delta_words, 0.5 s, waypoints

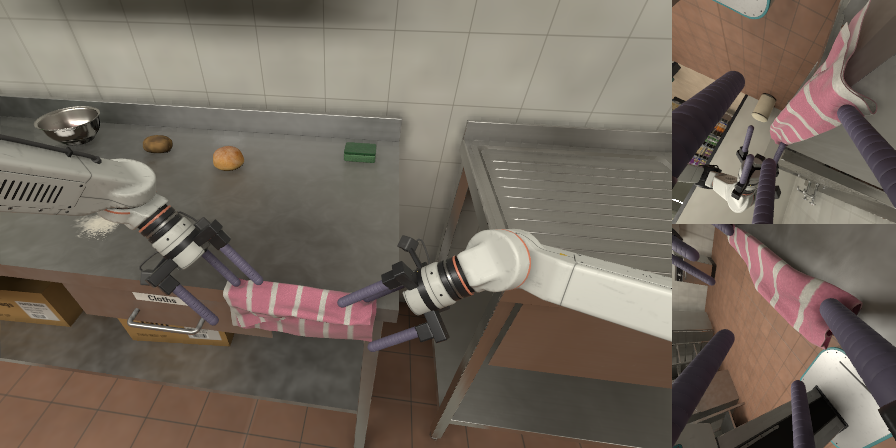R 46 508 352, -80 60 3, 27 31 91, 92. L -181 498 391, 61 76 -23, -27 47 84, 99. Camera 1418, 0 65 76, 100 0 0

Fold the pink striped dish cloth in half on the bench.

R right 7 down 19 near 5 tipaway 17 ccw 4 tipleft 8 open 1 L down 4 near 1 tipnear 1 open 1
